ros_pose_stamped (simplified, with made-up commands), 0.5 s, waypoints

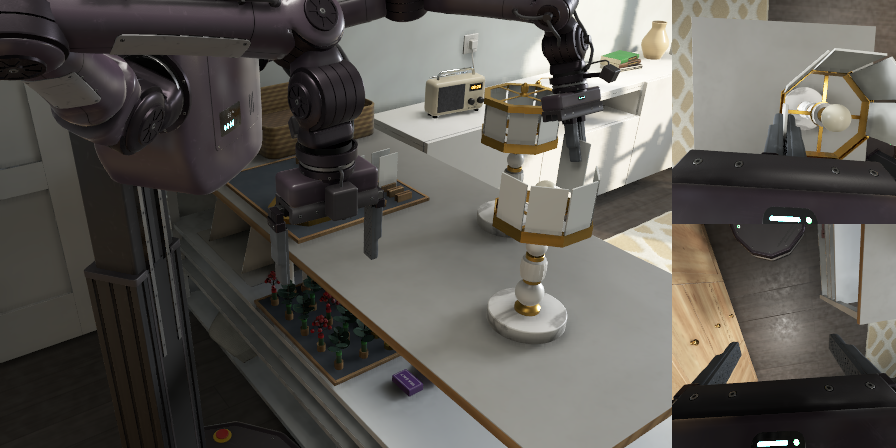R 383 -278 1160, 0 0 -100, 69 72 0, 110. L 679 329 1090, 26 -23 -94, -66 -75 0, 2. Base. Camera 613 -943 1594, -27 83 -48, 95 31 -1
right_pose: {position: {x: 0.3835, y: -0.2784, z: 1.1604}, orientation: {x: -0.374, y: -0.927, z: 0.000, w: 0.002}}
right_gripper: {position: 0.1100}
left_pose: {position: {x: 0.6787, y: 0.3294, z: 1.0905}, orientation: {x: 0.921, y: -0.348, z: 0.162, w: 0.063}}
left_gripper: {position: 0.0020}
base: {forward: 0.0000, left: 0.0000, turn_left: 0.000}

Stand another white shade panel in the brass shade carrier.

right_pose: {position: {x: 0.3828, y: -0.2775, z: 1.1608}, orientation: {x: -0.371, y: -0.929, z: 0.000, w: 0.002}}
left_pose: {position: {x: 0.6928, y: 0.3180, z: 1.0831}, orientation: {x: 0.921, y: -0.347, z: 0.164, w: 0.061}}
left_gripper: {position: 0.0000}
base: {forward: -0.0001, left: 0.0002, turn_left: 0.000}
